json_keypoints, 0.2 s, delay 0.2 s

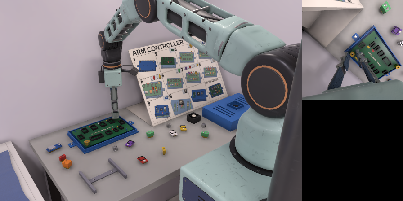R 690 -33 45, 0 1 -100, -89 45 0, 26. Base. Camera -209 448 598, 72 -52 -45, -59 -81 -1
{"arm": {"points": [689.9, -33.6, 164.7, 710.2, -43.1, 44.6, 669.3, -22.4, 44.8]}, "base": [0.0, 0.0, 0.000]}

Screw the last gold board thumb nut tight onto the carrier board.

{"arm": {"points": [690.0, -33.6, 165.0, 712.5, -34.9, 45.0, 666.8, -31.3, 45.1]}, "base": [0.1, 0.0, 0.000]}
